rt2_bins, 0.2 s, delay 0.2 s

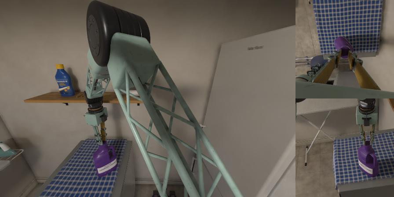R 651 547 315, 0 0 -100, 98 -21 0, 31. Camera 73 210 849, 94 0 -34, 0 -100 0

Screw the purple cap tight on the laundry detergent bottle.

0 128 128 153 128 128 129 126
